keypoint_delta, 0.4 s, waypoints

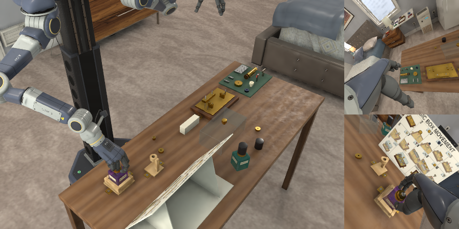R -208 994 838, -1 100 0, 92 1 -39, 39, tips 15 20 124, 24 74 125, 6 74 125, -10 40 66, -21 39 60. L 174 666 1500, 0 100 0, -97 0 26, 96, tips 15 12 123, 21 -106 124, 4 -106 125, -13 -107 122, -28 -104 102. Base. Camera 1091, 0 66 75, 100 0 0

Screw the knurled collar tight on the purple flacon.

R502498496495500477505500523t500500500i500500500m500500500r500501499l500500499 L501500500499500502499500501
